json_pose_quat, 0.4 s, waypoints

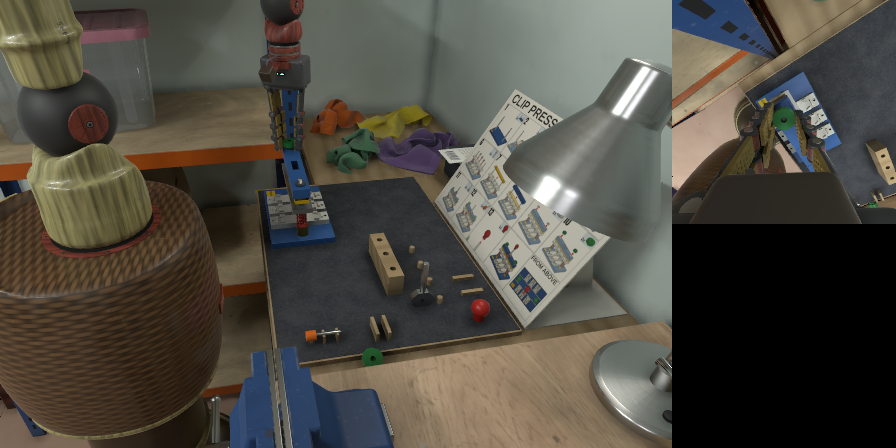R 360 275 121, 0 -1 -100, 89 -45 0, 28. Camera 309 -720 551, 13 83 -55, 99 -15 0
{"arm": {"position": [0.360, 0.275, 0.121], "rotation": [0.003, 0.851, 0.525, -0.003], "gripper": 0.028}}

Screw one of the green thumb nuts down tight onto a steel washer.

{"arm": {"position": [0.360, 0.276, 0.121], "gripper": 0.041}}
